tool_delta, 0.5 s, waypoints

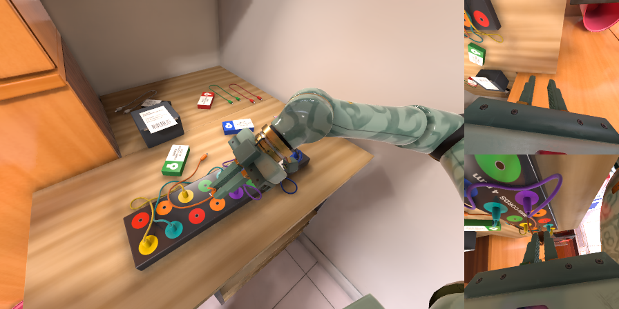R -26 299 187, -72 62 -30, 43 7 -90, 11. L -358 213 103, -16 87 47, -94 0 -34, 26. Base. Head -20 47. Camera 382, 0 73 68, 100 0 0

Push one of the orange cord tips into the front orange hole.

R515501511497502505490 L500500500 B500500500
